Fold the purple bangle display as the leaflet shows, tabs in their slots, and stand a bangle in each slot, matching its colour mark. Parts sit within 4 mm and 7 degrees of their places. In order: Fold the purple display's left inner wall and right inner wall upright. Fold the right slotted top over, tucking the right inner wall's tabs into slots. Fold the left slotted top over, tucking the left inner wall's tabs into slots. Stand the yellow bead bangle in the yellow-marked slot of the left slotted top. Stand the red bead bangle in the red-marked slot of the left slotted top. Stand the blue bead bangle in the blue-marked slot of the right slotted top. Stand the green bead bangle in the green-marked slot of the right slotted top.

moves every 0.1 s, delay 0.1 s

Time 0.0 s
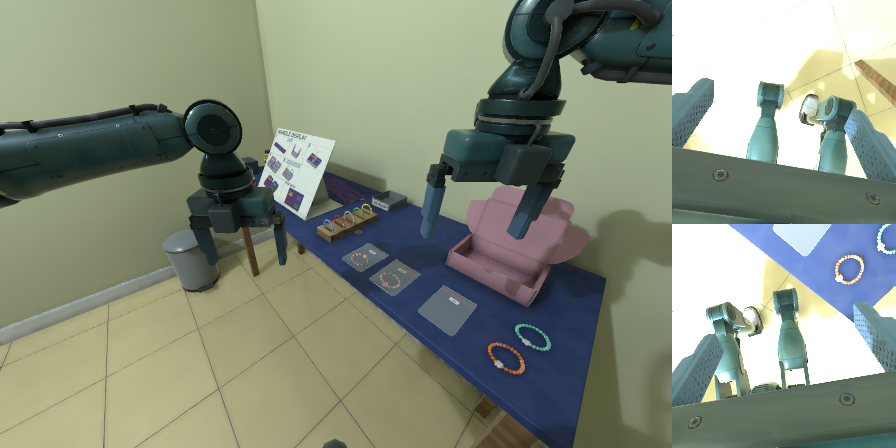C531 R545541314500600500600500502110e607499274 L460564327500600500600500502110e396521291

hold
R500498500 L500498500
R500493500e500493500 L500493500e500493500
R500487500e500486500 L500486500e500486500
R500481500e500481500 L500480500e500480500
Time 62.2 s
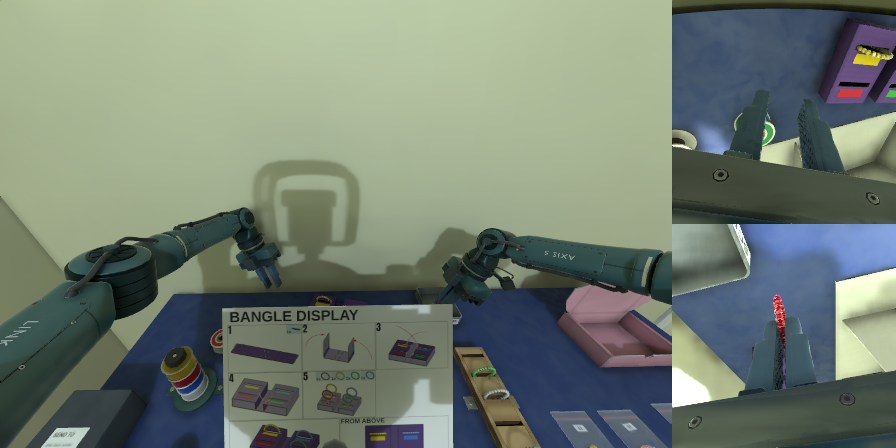C531 R560620351463593499501500400005e612544288 L452625371532593484592465481026e423556307

R445500508500504500500
R447500508501504500500
R447500508501504500500
R446500508500504500500
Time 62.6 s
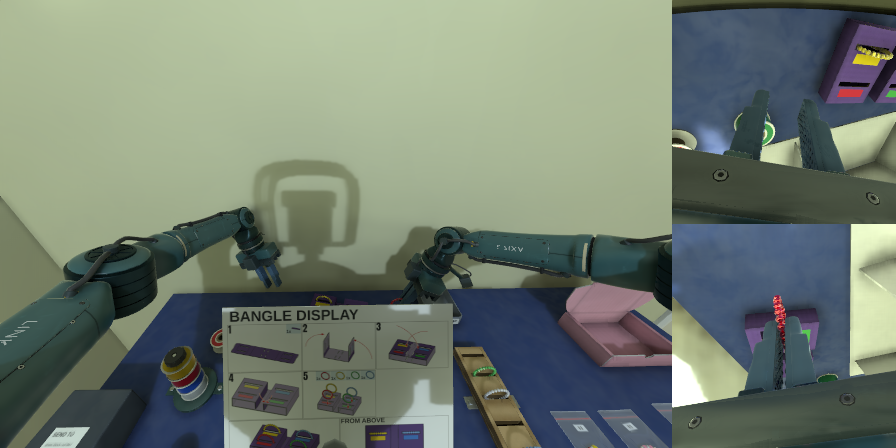C531 R540620354463593501496500400005e604543295 L452624371532593484592465481026e423555307

R446500509500504500500
R447502509501504501500e463499520
R447504508501504501500
R448508508501504500500
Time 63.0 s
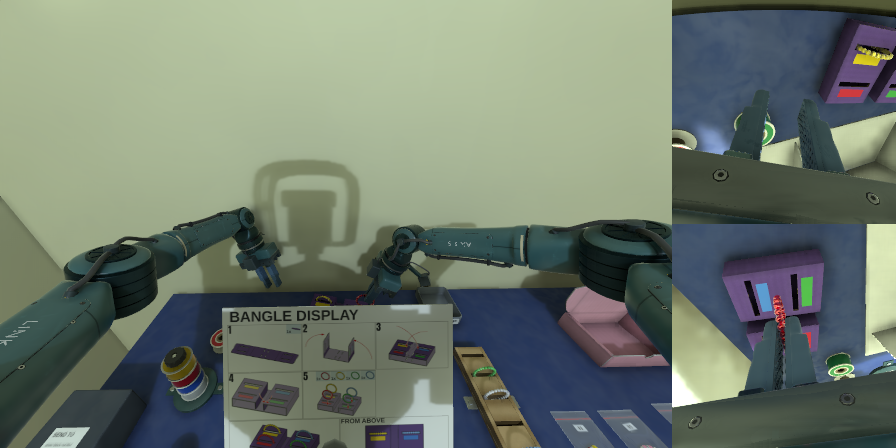C531 R517621357463593503490500401005e589544304 L452625371532593484592465481026e423556307

R448511508500504500500
R454512507500504500500
R461512506501504500500
R469511505501504500500
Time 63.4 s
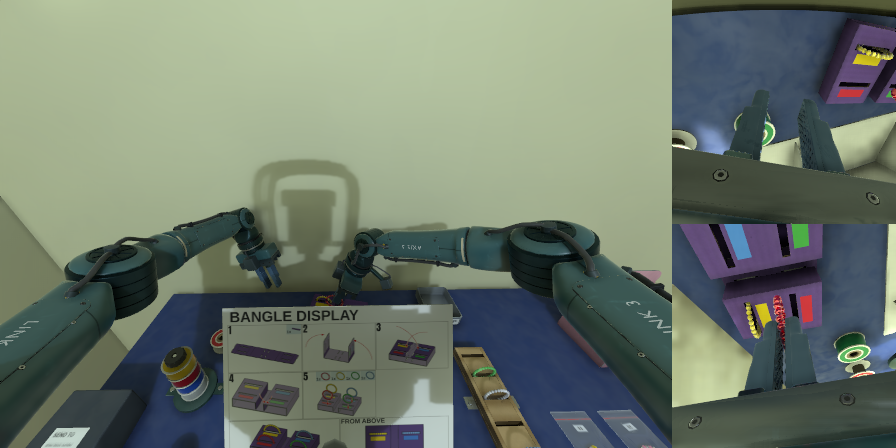C531 R497626360463593505484499401005e571547310 L452625370532593484592465481026e423556307

R476508504500504500500
R486504503
hold
hold
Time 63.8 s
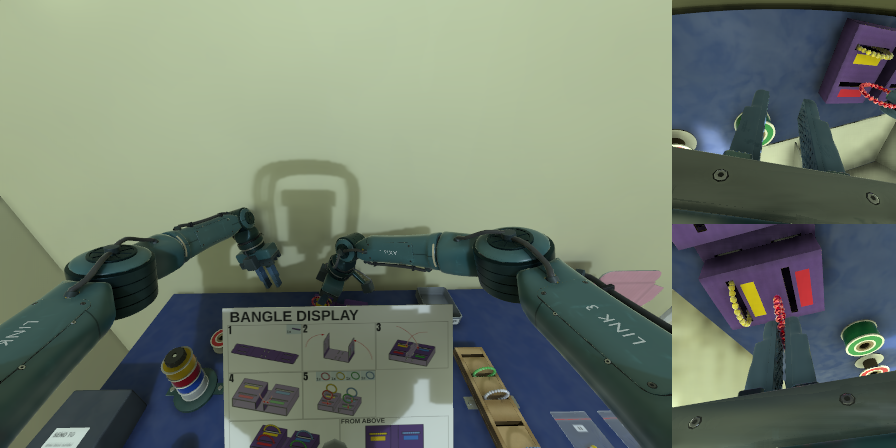C531 R488629361464593507480499402005e561551311 L452625371532593484592465481026e423556307

hold
hold
R499501494500500501500
R498503489499500501500
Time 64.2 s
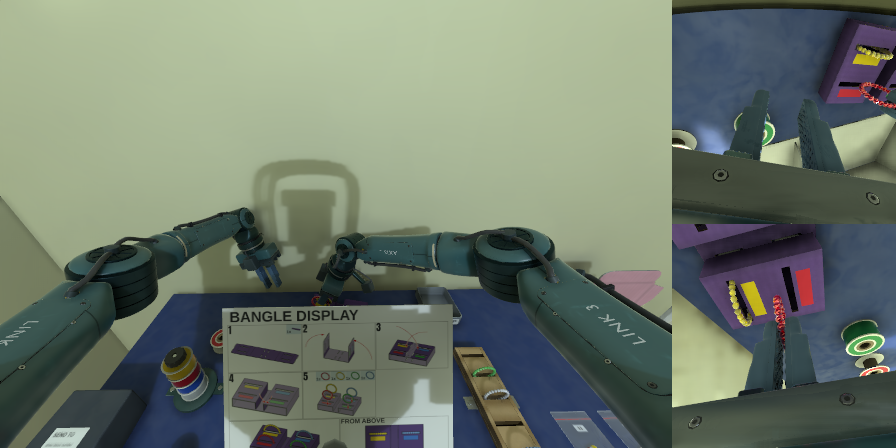C531 R488629361463593507480499402005e560551311 L452625371532593484592465481026e423556307

R499504492
R500505498499500500500
R500506500
R500507500
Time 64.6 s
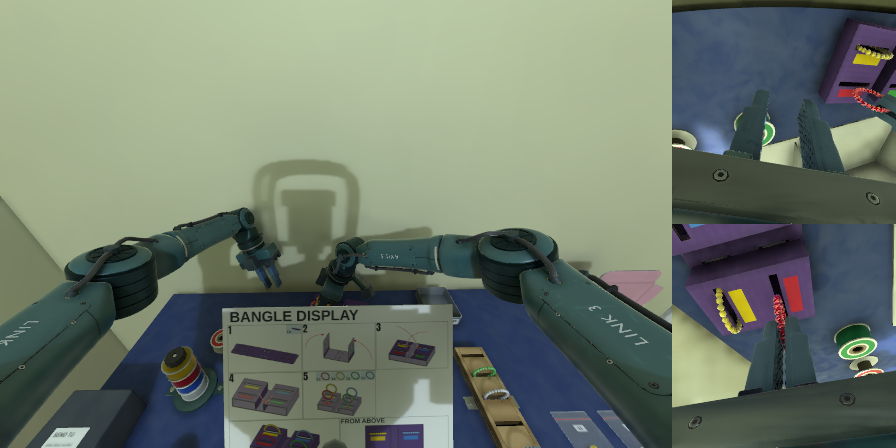C531 R488630359463593506480498402005e562551311 L452625371532593484592465481026e423556307

R500510500
R500513499
R500515499
R500515500
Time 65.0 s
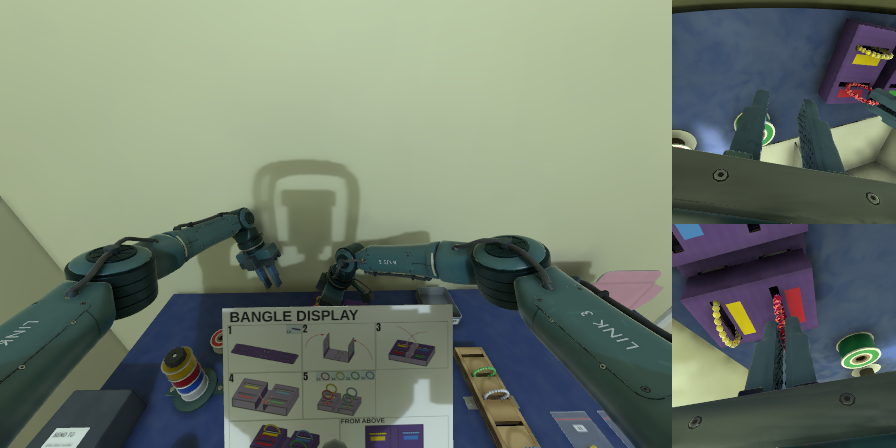C531 R488636358463593506480498402005e560555311 L452625371532593484592465481026e423556307

R500512500
R500507500
R500504500
R500502500500500500523
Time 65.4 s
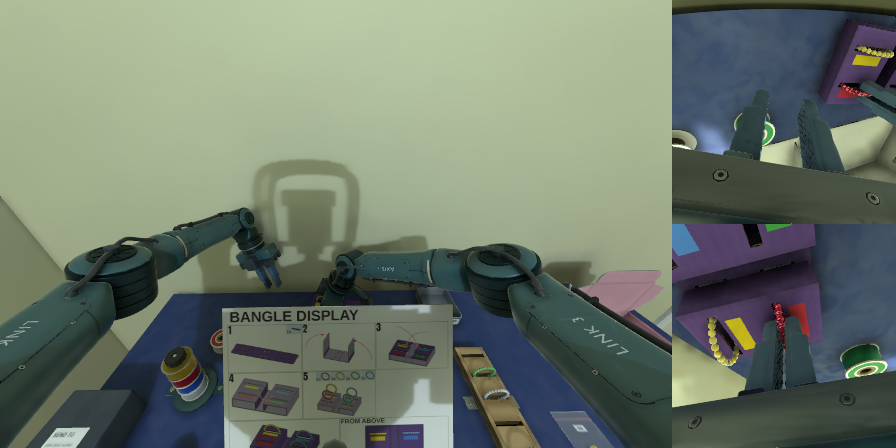C531 R488639358463593506480498402005e559557310 L452625371532593484592465481026e423556307

hold
hold
hold
hold
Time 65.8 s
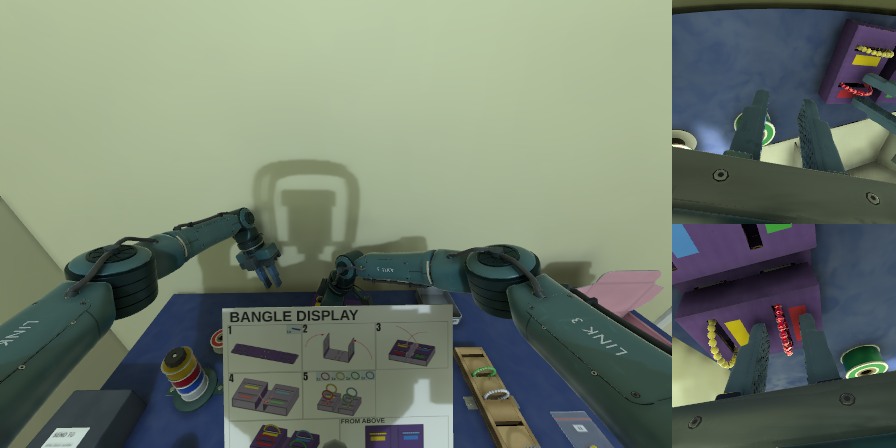C531 R488640358463593506480498402028e559558310 L452625371532593484592465481026e423556307

hold
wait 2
R510486496
R521473492
R536471491e541470498
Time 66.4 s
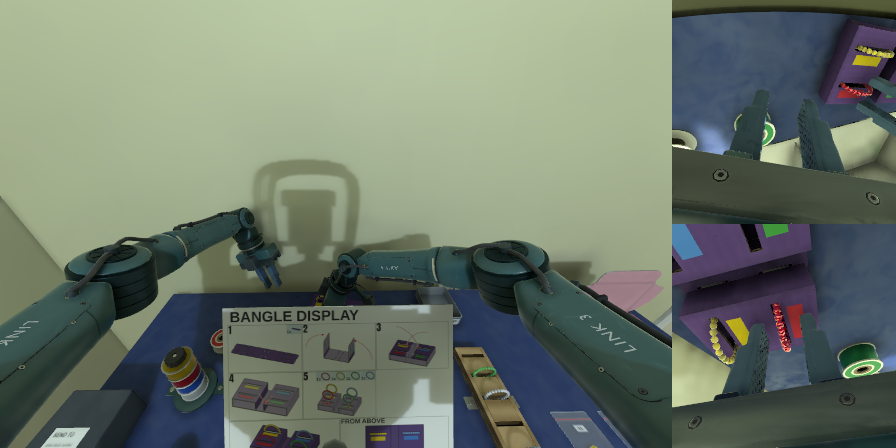C531 R490636357463593506480498402028e561556310 L452625370532593484592465481026e423556307

R545478491500498500506
R551485493499497500500
R553491493499497500500
R554495494500497500500
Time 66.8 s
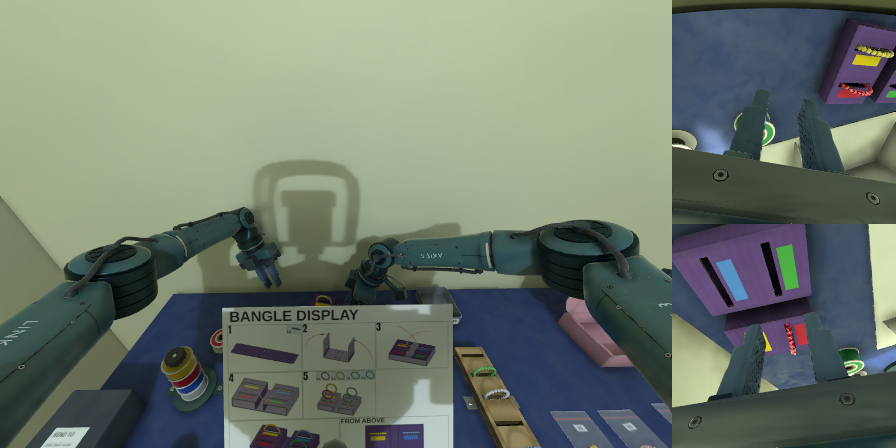C531 R509627354462593505482498402034e579546308 L452624371532593484592465481026e423556307

R553497494500497500500
R554498495500497500500
R554497495500497500500
R553497494499497500500e531497478
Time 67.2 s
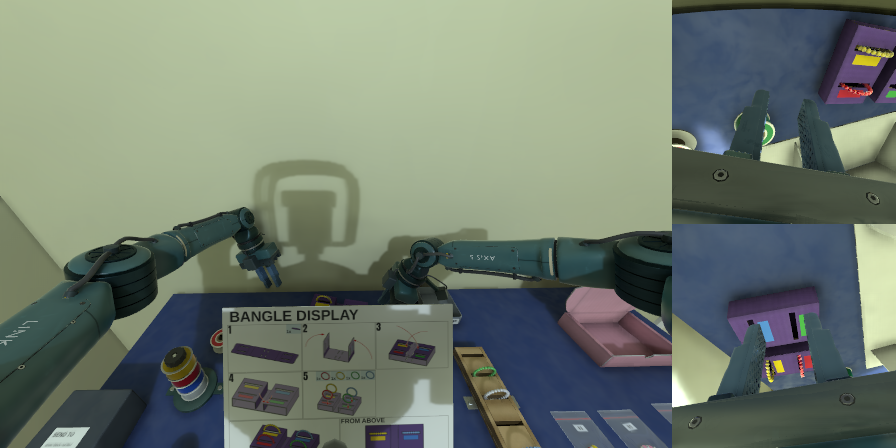C531 R532626352462592504487499401034e597545300 L452624371532593484592465481026e423556307

R553497495499497500500
R553497495500497499500
R554498495500498499500
R553497495500498500500
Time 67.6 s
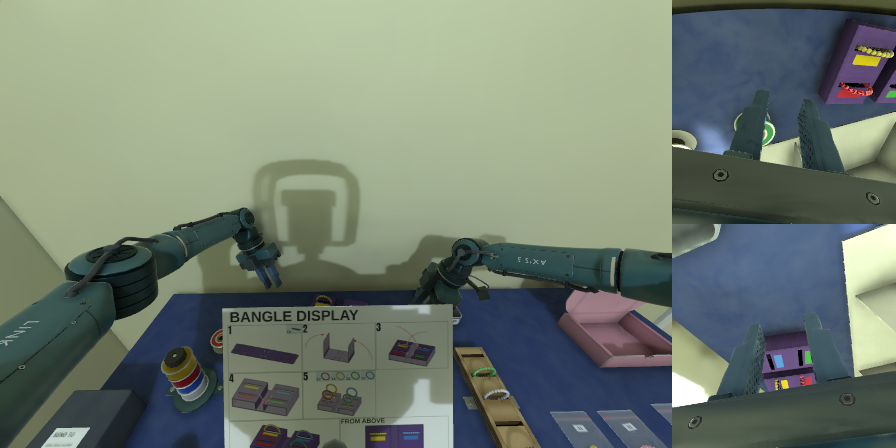C531 R557624350462593503491499400034e612545288 L452625371532593484592465481026e423556307

R553497493500497500500
R551498486500497500500
R547498478500497500500
R536499466500497500500e522496466
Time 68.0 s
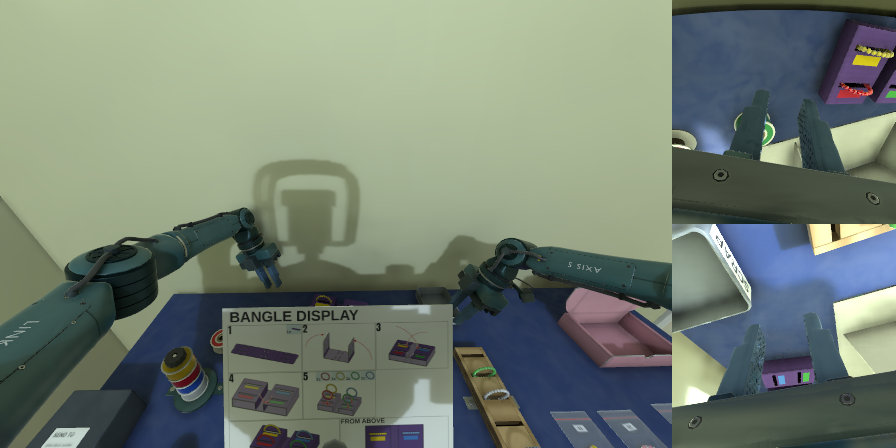C531 R577623345462592502495500400034e619546280 L452625370532593484592465481026e423556307

R526500457500497500500e523494460
R514501450500497500500
R506502447500497500500
R502501446500497500500
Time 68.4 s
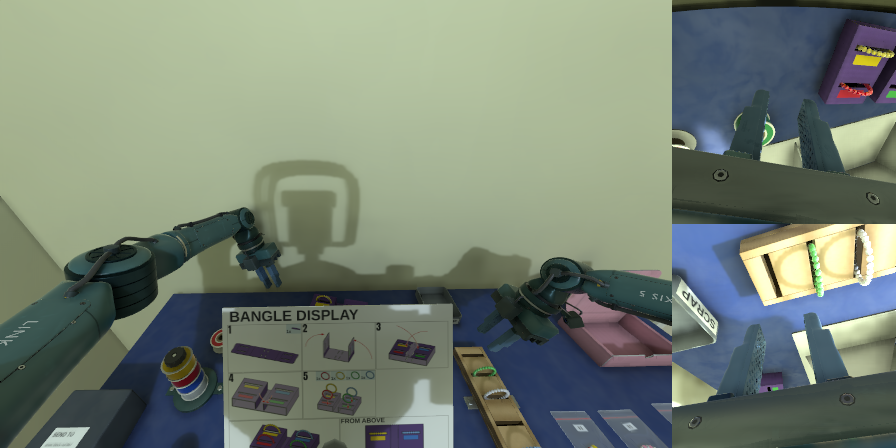C531 R586623327462592501499500400034e629544263 L452624371532593484592465481026e423556307

R501502446
R501502446499498500500
R501502448499497500500
R501502453
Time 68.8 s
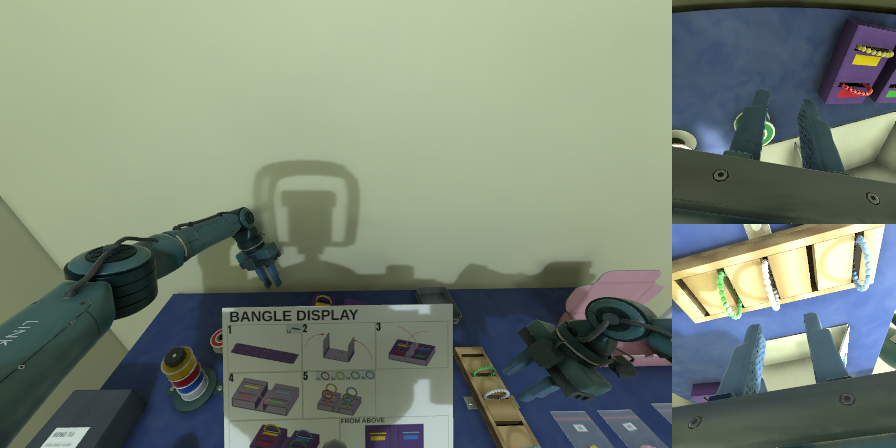C531 R587624301462593499503501400034e634545237 L452624371532593484592465481026e423556307

R501503459
R501505467e497502467
R501507475e497503476
R500505487
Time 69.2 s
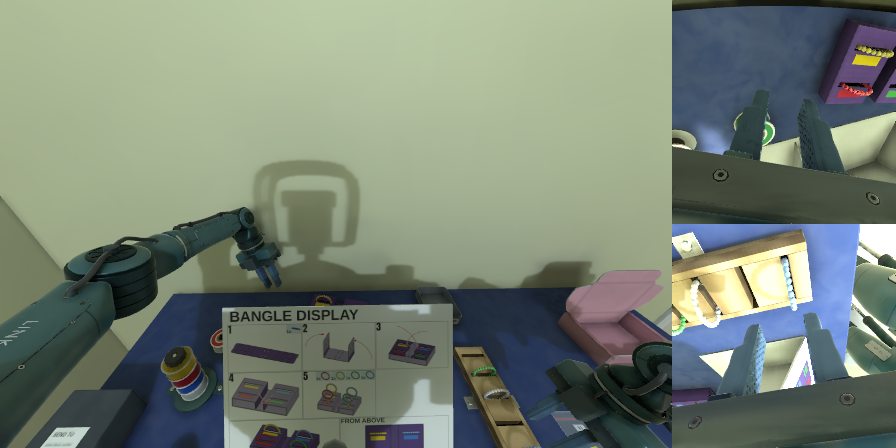C531 R588626287463593499504500400034e633546223 L452624371532593484592465481026e423556307

hold
hold
hold
R501508501
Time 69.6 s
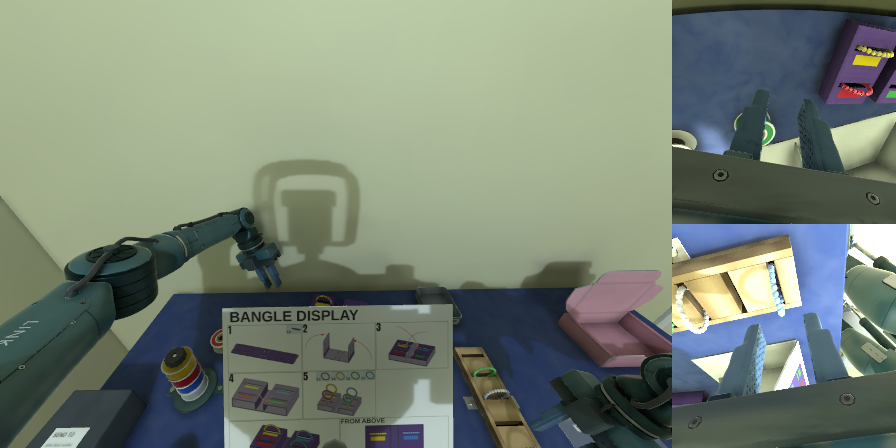C531 R588627285462593499504500400034e633546222 L452625370532593484592465481026e423556307

R501517501
R500522501
R500521501
R500517501
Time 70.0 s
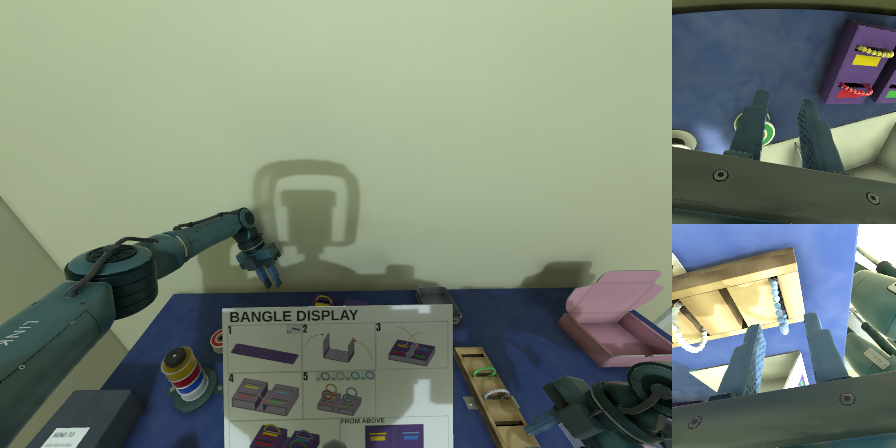C531 R588634286462593498504500400034e634546226 L452625370532593484592465481026e423556307

R501512500
R500506500
hold
hold
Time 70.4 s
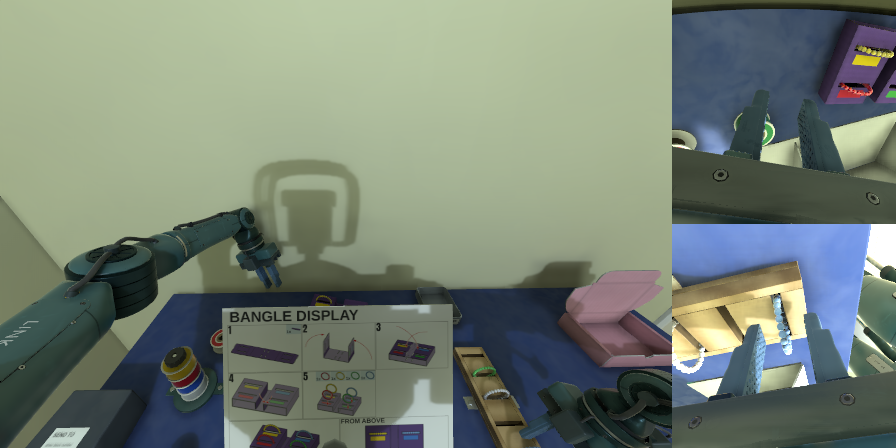C531 R588638286462593499504500400034e634546230 L452625371532593484592465481026e423556307

hold
R501500500500500500466
hold
R500500500
hold
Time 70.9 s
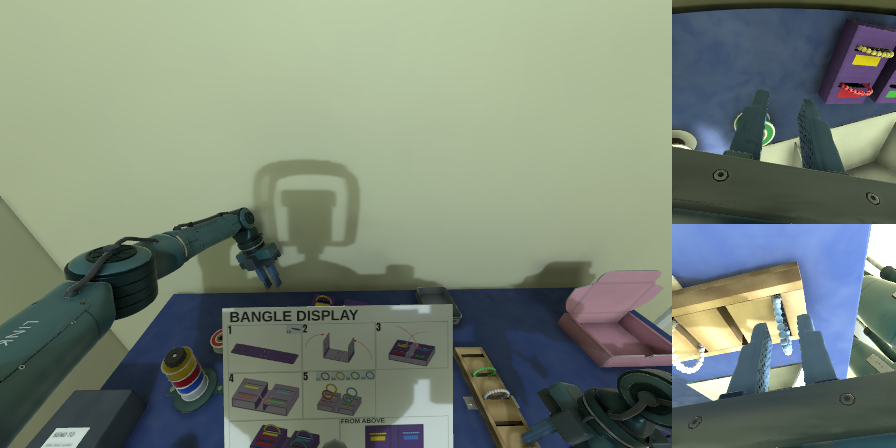C531 R588638286462593499504500400014e634546230 L452625371532593484592465481026e423556307

hold
hold
hold
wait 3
R500488500
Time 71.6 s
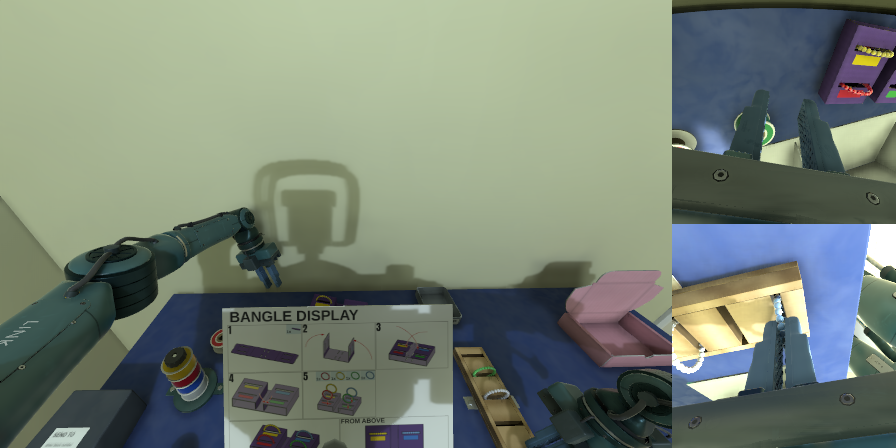C531 R588638286462593499504500400005e634546230 L452625371532593484592465481026e423556307

R500475502
R499463510
R499460520
R499470535
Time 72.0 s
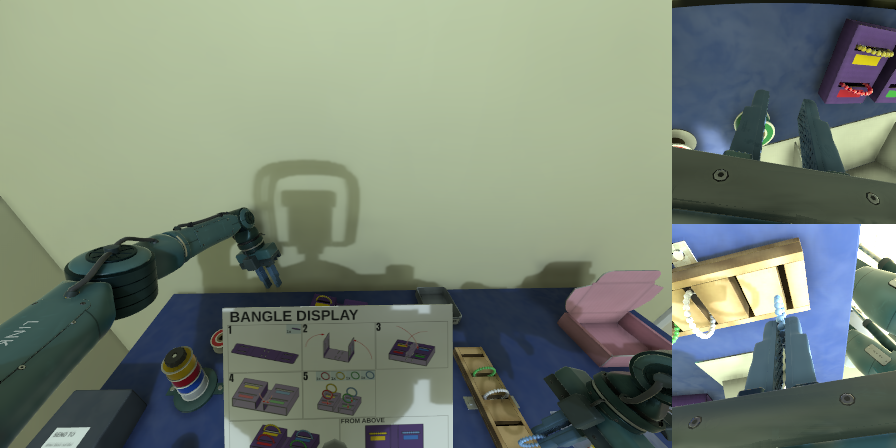C531 R588627289463593499504500400005e634546226 L452624371532593484592465481026e423556307

R499484547
R498494554
R498499554
R498501554
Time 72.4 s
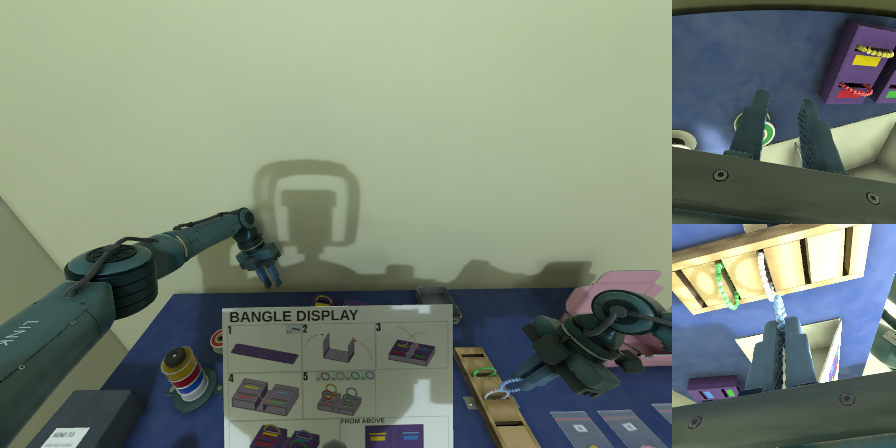C531 R587620311462593498504499400005e633545246 L452625370532593484592465481026e423556307

R499501555
R498500555
R497500554501501499500
R490500551501502499500
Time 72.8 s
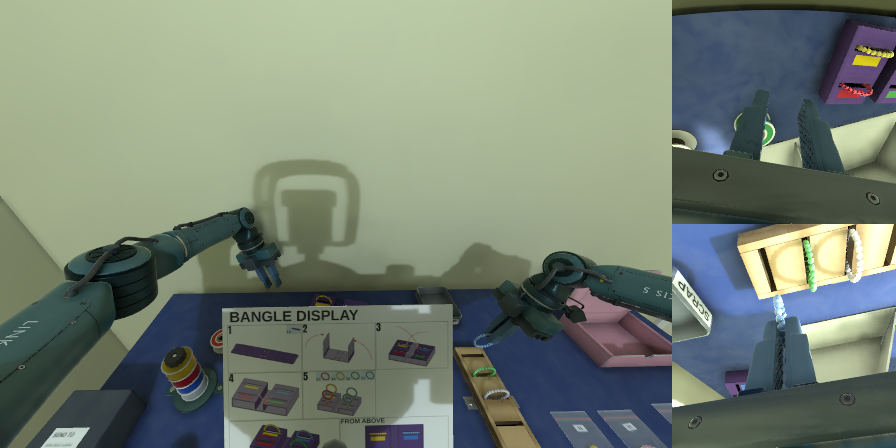C531 R586620331462592498504499400005e629545262 L452625371532593484592465481026e423556307

R480500547501503499500e476500543
R467501538501504499500
R457500529501504500500
R451500521501504500500
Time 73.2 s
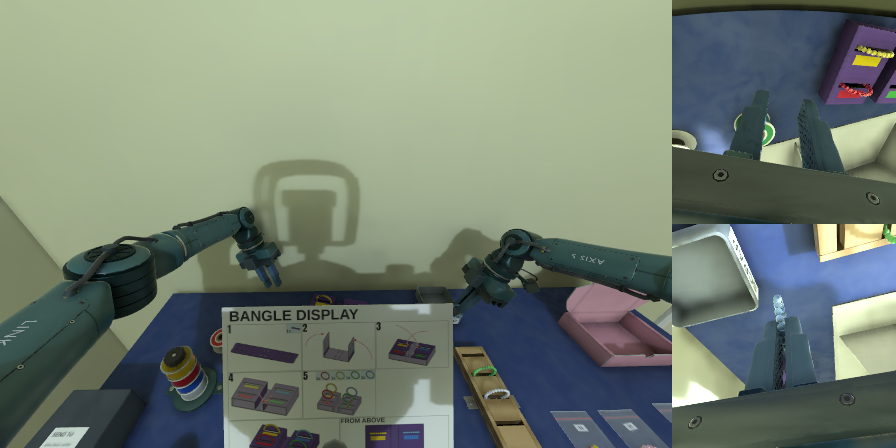C531 R575620349463593500499500400005e619545280 L452624370532593484592465481026e423555307

R449500518501505500500
R448500516500505500500
R448500516500504500500e472498525
R448501516500504500500e468498526
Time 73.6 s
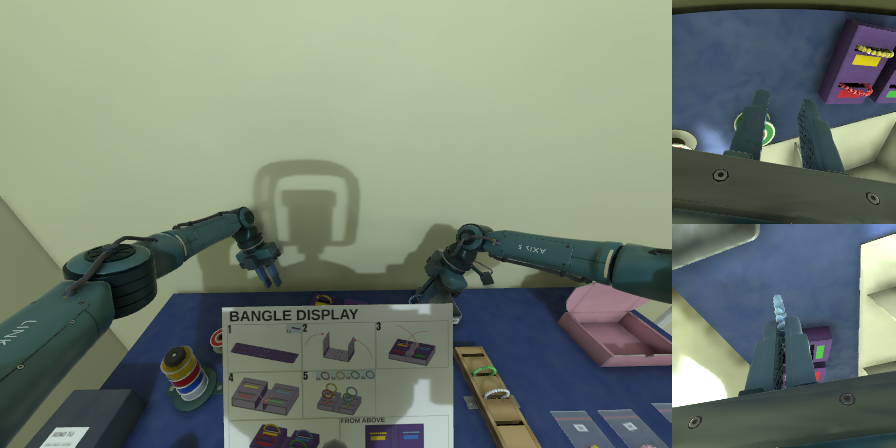C531 R551620358463593503492500400005e606546294 L452624371532593484592465481026e423555307

R448502517501505500500
R450506516501505500500
R451509516501504500500
R456512514500504500500
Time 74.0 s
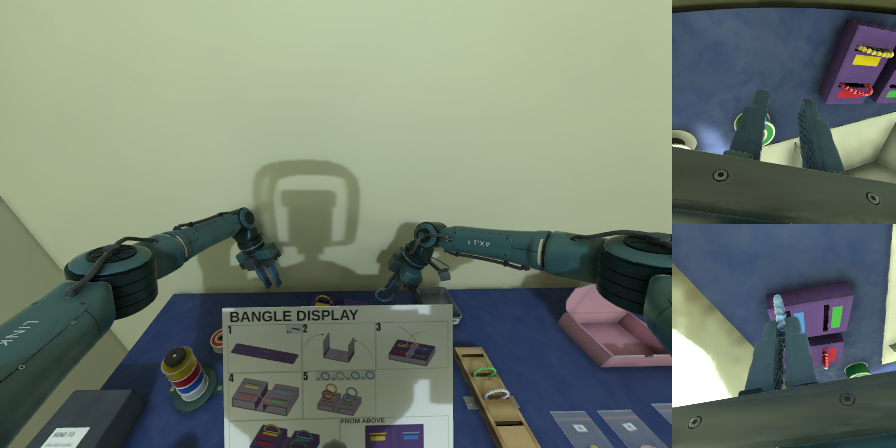C531 R529623365463593505486500401005e590548304 L452625371532593484592465481026e423556307

R462514511500504500500
R471512509501505501500
R478510507501504501500
R488506504501503500500
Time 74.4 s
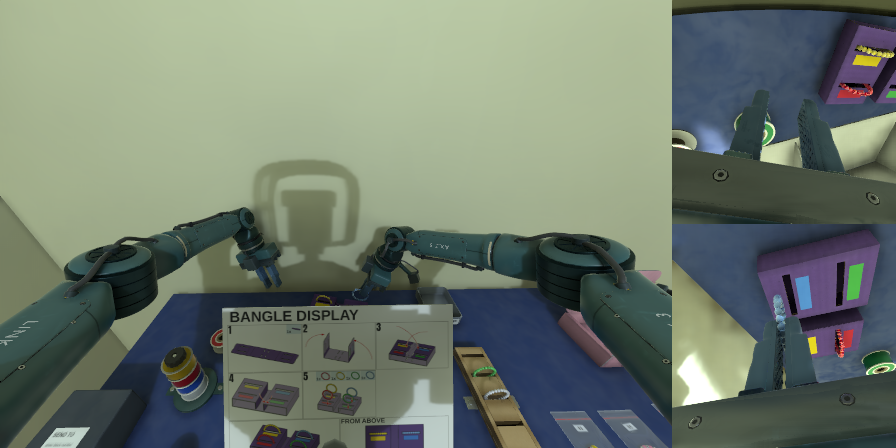C531 R516628369463593508480500402005e579552308 L452624371532593484592465481026e423556307

hold
R500499501500500500500
hold
R500500500
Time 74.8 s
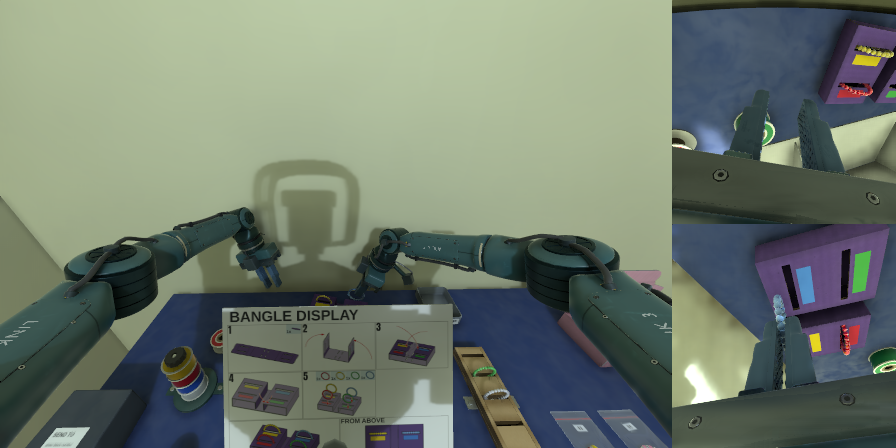C531 R515628369463593508478500402005e578552308 L452624371532593484592465481026e423556307

R500501499
R499502494499499500500
R499504489499498499500
R499505491
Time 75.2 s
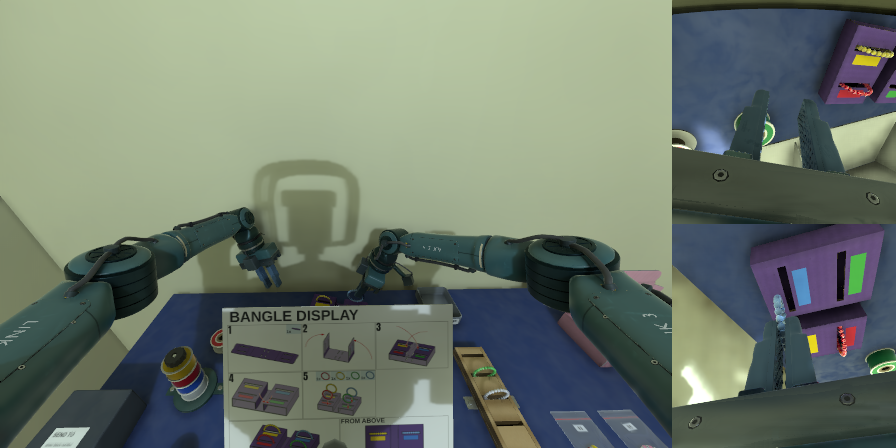C531 R515629367463593507479499402005e578552308 L452624371532593484592465481026e423556307

R500504497
R500506500
R500507500
R500510500
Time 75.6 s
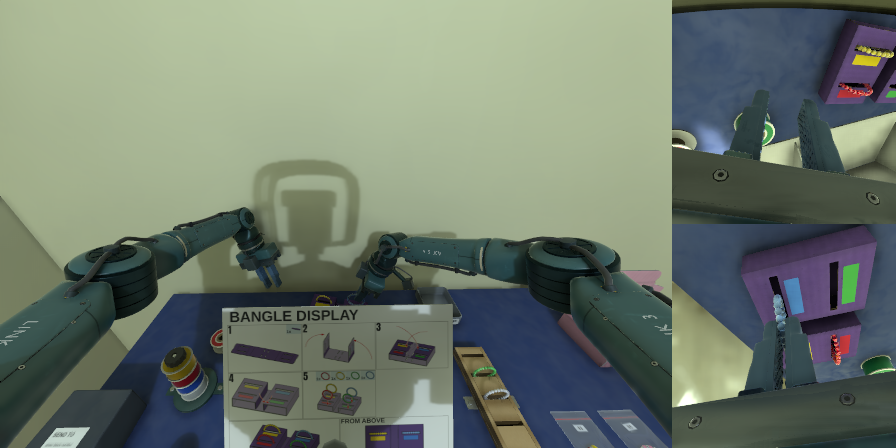C531 R514632366464593506480499402005e578553308 L452625371532593484592465481026e423556307

R500513500
R499515500
R500515500
R501512500
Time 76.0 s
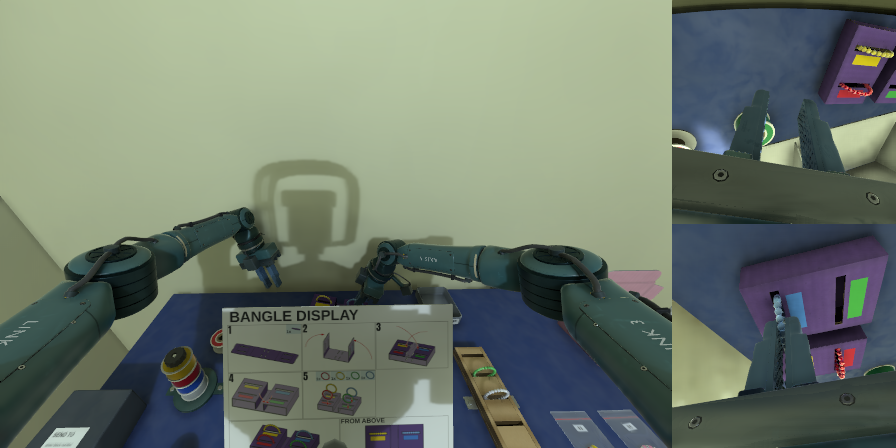C531 R514638366464593507480499402005e576557308 L452625371532593484592465481026e423556307

R500508499
R500503500
R500502500500500500523
hold
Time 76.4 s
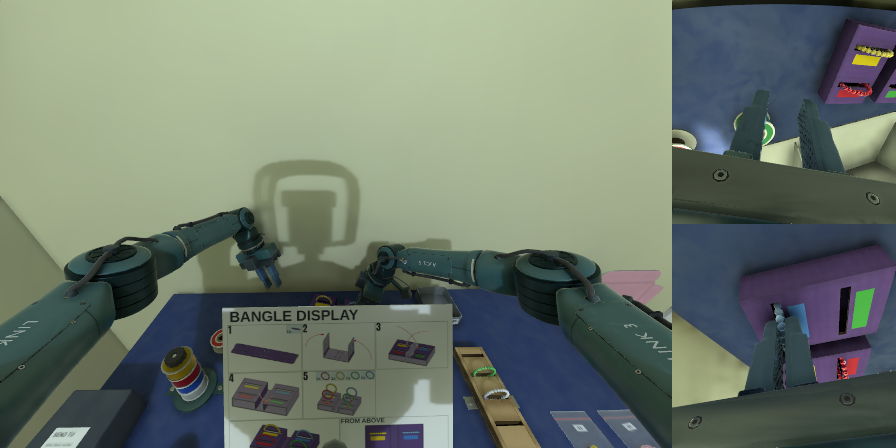C531 R515639366464593507480499402006e576558308 L452624371532593484592465481026e423556307

hold
hold
hold
hold
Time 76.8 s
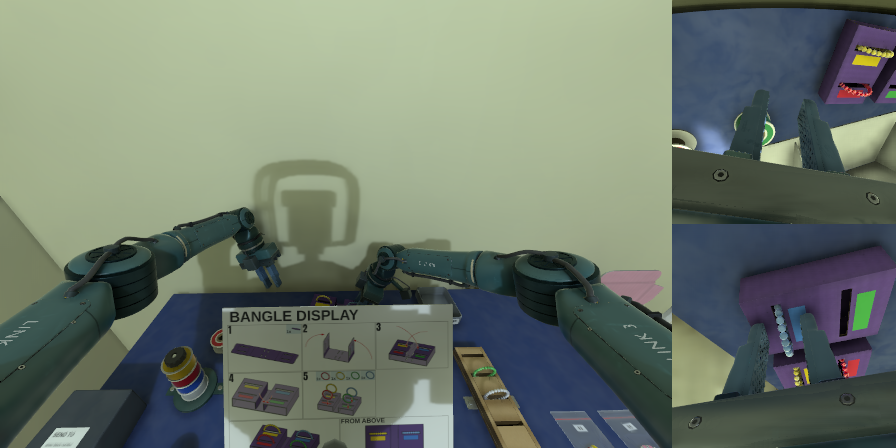C531 R515640366464593507480499402028e576558308 L452624371532593484592465481026e423556307

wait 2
R509485496500499500500
R520472493500499500506e526477496
R534470490500498500500e536476491
R543477487499497500500e540482485
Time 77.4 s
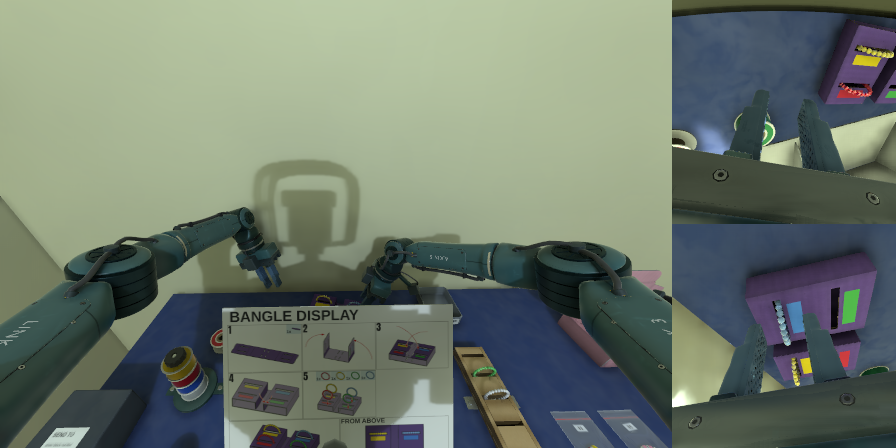C531 R520632364464593507481500402034e581554307 L452624371532593484592465481026e423556307

R548486486499496500500e540490481
R550491487500495501500e538494479
R552495486500496500500e535496478
R552495487500496500500e532496477
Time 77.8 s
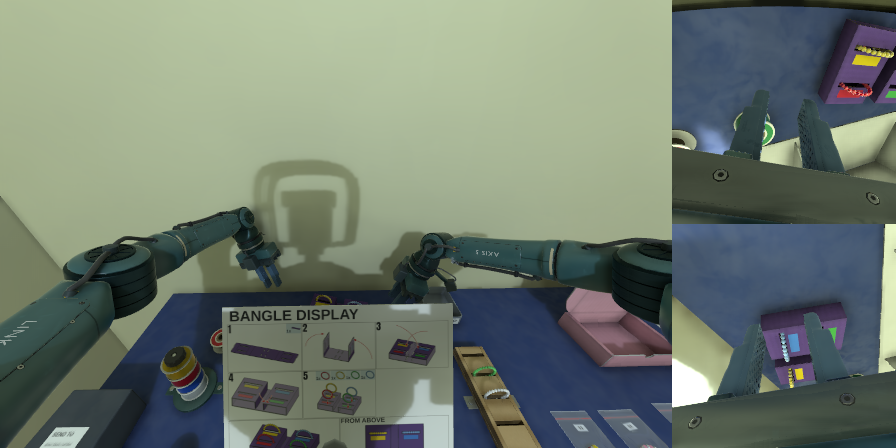C531 R543626358463593504488500401034e602547297 L452624370532593484592465481026e423555307

R552495486499496500500
R552497486499496500500
R552497486500496500500
R551497485500495500500
